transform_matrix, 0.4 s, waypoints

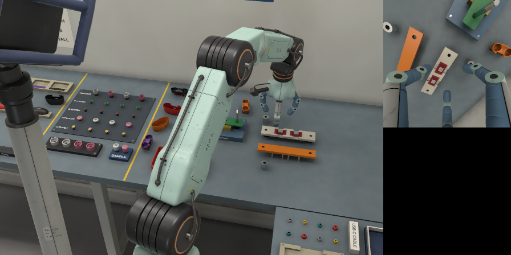R 460 -389 90, 5 -1 -100, 94 -34 5, 69, tips 0 -42 146, 37 22 146, -37 22 146. Base. Camera -628 -8 1002, 76 -7 -65, -11 -99 -2
matrix: 0.337 0.940 0.049 0.460 0.941 -0.337 -0.010 -0.389 0.007 0.050 -0.999 0.090; gripper: 0.069; thumb: 0.000 -0.042 0.146; index: 0.037 0.022 0.146; middle: -0.037 0.022 0.146
base: 0.000 0.000 0.000

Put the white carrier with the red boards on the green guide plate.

matrix: 0.338 0.939 0.058 0.450 0.941 -0.337 -0.019 -0.415 0.002 0.061 -0.998 0.061; gripper: 0.070; index: 0.037 0.022 0.147; middle: -0.037 0.022 0.147
